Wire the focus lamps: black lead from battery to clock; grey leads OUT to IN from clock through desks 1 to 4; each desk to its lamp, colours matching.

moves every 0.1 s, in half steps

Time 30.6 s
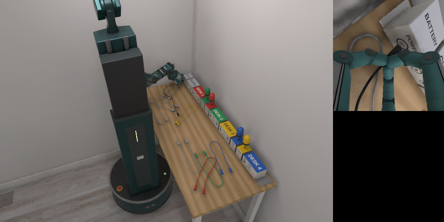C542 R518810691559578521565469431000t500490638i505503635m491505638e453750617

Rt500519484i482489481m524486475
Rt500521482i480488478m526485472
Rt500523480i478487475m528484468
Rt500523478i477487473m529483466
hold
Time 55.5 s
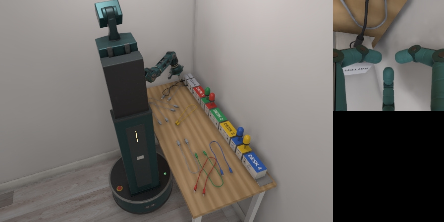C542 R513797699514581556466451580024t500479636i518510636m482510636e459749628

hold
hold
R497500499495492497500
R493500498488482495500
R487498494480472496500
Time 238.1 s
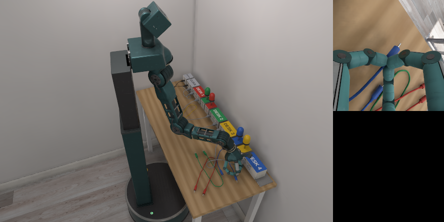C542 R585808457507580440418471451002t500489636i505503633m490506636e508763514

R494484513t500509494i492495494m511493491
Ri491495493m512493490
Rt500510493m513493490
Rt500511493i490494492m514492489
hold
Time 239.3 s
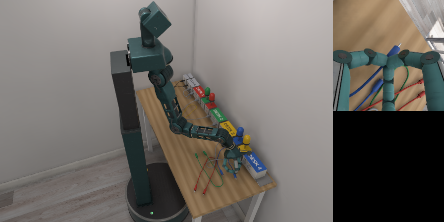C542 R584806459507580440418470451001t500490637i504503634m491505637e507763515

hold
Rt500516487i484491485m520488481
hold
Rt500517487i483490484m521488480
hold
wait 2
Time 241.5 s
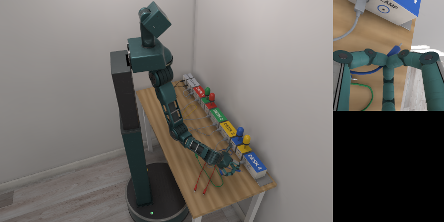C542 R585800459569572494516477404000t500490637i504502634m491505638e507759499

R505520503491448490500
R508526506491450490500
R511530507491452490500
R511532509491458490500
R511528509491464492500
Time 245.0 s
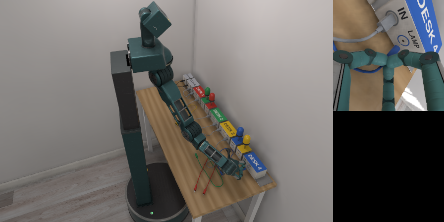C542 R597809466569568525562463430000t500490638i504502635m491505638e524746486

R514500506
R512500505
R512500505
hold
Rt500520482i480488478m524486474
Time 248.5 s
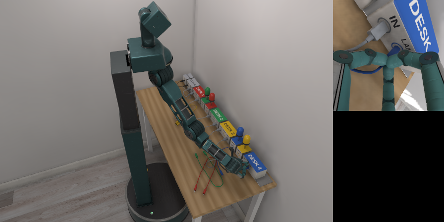C542 R601809468569568525562463431000t500490638i504502635m491505638e528743485

hold
hold
Rt500522480i478487475m527485470
Rt500517485i484491483m521488478
R501500502t500505494i497498495m508495491
Rt500496498i508504501m498501498
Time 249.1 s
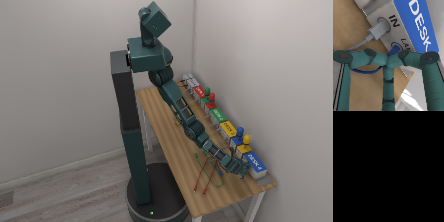C542 R601809468569568525562463431001t500490637i504503634m491505637e528743485

Rt500495499i509505502m496502499
Rt500495499m495503499
R498500501t500497500m496502500
Rt500499500m499501500
Rt500498500i503502500m498501500
R500496500t500495501i505503500m496502501
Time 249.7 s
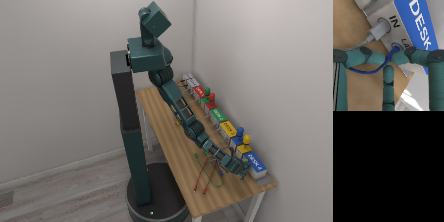C542 R601809468569568525562463431014t500484636i513507637m486508636e527743485

R497488499
R493478498m497502500
R491472497500502500500
R488474495503510503500
R486476496507520508500
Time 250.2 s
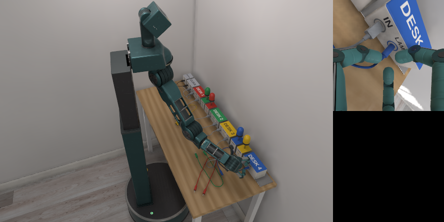C542 R599804467569569524560464429024t500480637i518510637m482510636e525746487

R484476497508532512500
R482476497509538514500
R484478501511544515500
R489480504511548515500
R495486510510548518500
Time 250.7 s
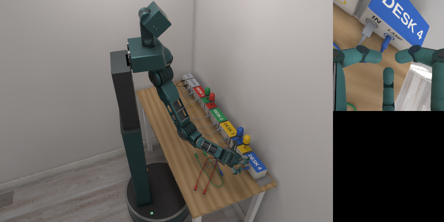C542 R595799466565576506535477409024t500480637i518510637m482510636e518753494

R498492513508548518500
R499496515507546517500
R499500517506542513500
R501502515505534509500
R500502513502524508500
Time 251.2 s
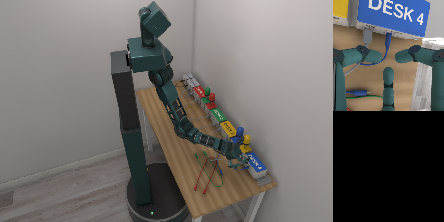C542 R595798470553584488500485401024t500480637i518510637m482510636e515757501

R500500506501514504500
hold
hold
B499500500
B491500500
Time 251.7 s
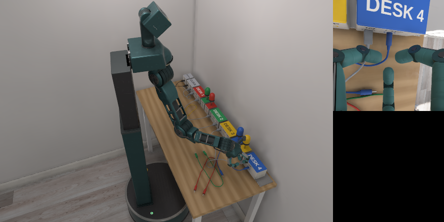C542 R595798470550585485494486401024t500480637i518510637m482510636e514758503

B476500500
R496498499 B460500500
B450500500
B445500500
B448500500
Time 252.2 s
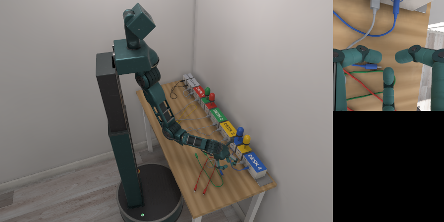C542 R575798466551585485494486401024t500480637i518510637m482510636e495758499

B457500500
B472500500
B488500500
hold
hold
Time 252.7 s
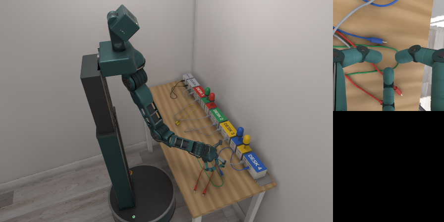C542 R562798464551585485494486401024t500480637i518510637m482510636e482758496

hold
hold
hold
hold
hold
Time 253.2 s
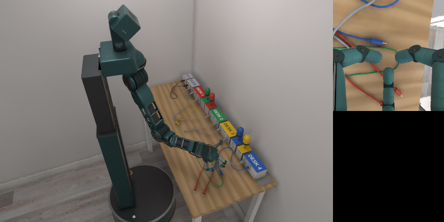C542 R562798464551585485494486401024t500480637i518510637m482510636e482758496

R503502501500502500500
R502502506501508502500
R499500511499518504500
R500502519496528508500
R502506527494538508500
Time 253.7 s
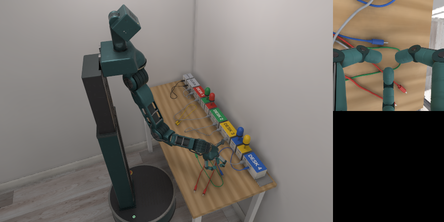C542 R562798466546586479483485403024t500480637i518510637m482510636e481759500

R503508535492546509500
R502508539492552507500
R500510540489554506500
R498512539489554504500
R500510532489548499500
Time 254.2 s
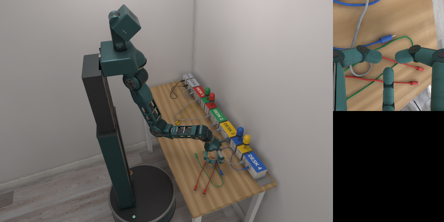C542 R562801475525586455444475421024t500480637i518510637m482510636e478762510

R499510523489542497500
R500510513491532499500
R502510508495524497500
R503506503497512499500
hold
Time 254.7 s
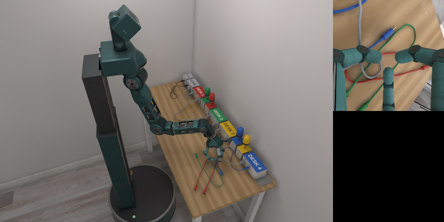C542 R562803478513582444425471441024t500480637i518510637m482510636e478763514

R500500500500500500500
hold
R497500497500502500500
R484498490500508500500
R466498479500514500500
R447496467502524499500
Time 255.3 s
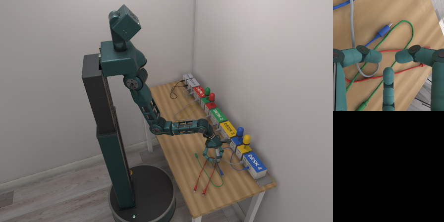C542 R560803477511582444423471444024t500480637i518510637m482510636e476763514

R431496457502532499500
R418494447500540500500
R409496439498546501500
R414498442498544501500
R426500448499540503500
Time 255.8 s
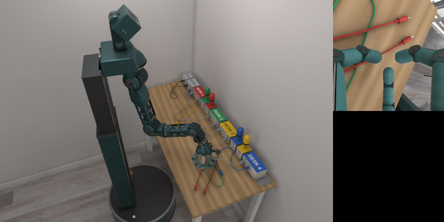C542 R538802462491582444407472475024t500480637i518510637m482510636e467765514

R446504457499532503500
R466508465499522503500
R483508480500512500500
hold
hold
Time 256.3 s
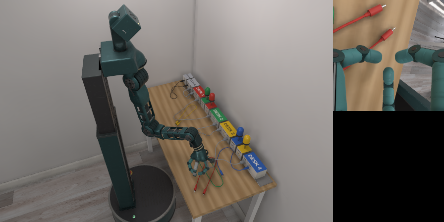C542 R529803455480582447404472492024t500480637i518510637m482510636e466765513

hold
hold
R500508487498498501500
R502518474
R503530463496496501500
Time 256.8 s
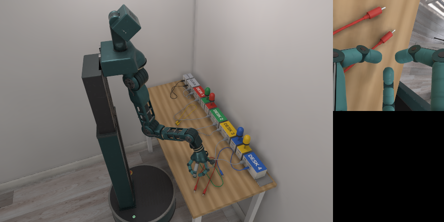C542 R529805452480582446405471491024t500480637i518510637m482510636e466765513

R502540461494494502500
R500544468
R500542479498498501500
R501534489
R500526494
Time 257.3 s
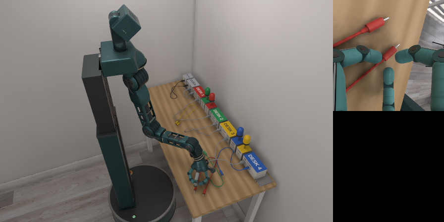C542 R529815445481580443405470489024t500480637i518510637m482510636e468765511

R501518497
R500512500
hold
Rt500504500i497498500m502499501
Rt500506500i495497500m504498501
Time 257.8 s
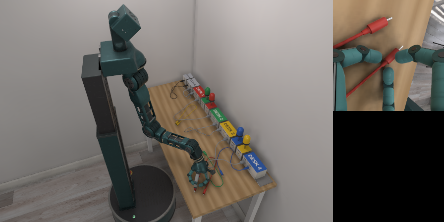C542 R529817445481580443405470489023t500480637i517510637m483510636e468765511

hold
Rt500505500i495497500m504498500
Rt500504500i495497500m504497500
Rt500504500i495497500m504497500
Rt500505500i495497500m504498500
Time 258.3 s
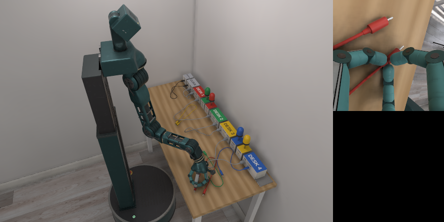C542 R529817445481580443405470489008t500488637i510506637m488507637e468765511

Rt500502500i500500499m500500499
Rt500503497i495497496m505497496
hold
Rt500504497i494497498m507496496
R500498500t500505497m507496496
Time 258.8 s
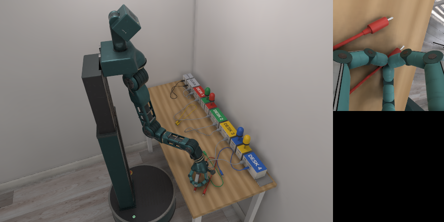C542 R530817445481580443405470489005t500489637i507504634m488507637e468765511

R498492501t500506496m508495495
R499482504m508495495
R499474511t500506496i495497497
R499468521t500507496i494497496m509495494
R496464527t500508495i494496495m509495493
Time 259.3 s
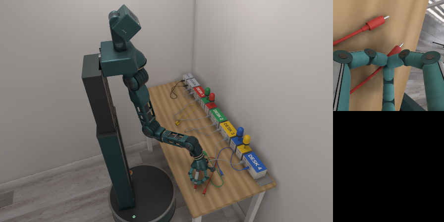C542 R529812447481580443405470489001t500490637i505503635m490506637e467765512

R497464528t500509494i493496494m510494492
R499470523
R501484515t500510493i492495493m512493491
hold
Rt500511492i490494492m513493489
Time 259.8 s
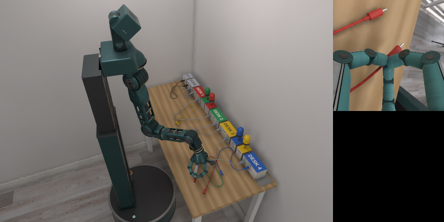C542 R529806452481580443405470489001t500490637i505503635m491505637e465766514

R500500500
R499496503t500512491i489494491m514492488
R499484511498498501500
R499470521494496500500t500513490i488493489m515491486
R499454536491494499500
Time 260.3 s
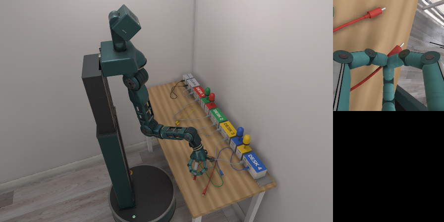C542 R529803454482579441405470488001t500490637i505503635m491505637e464766515

R500440551489492497500i487492488m517490485
R499428570489490497500t500514489
R497422583489490497500t500515489i486492487m518490484
R495418590489488497500t500515488i485491486m518489483
R496418592488486495500t500516488m519489482
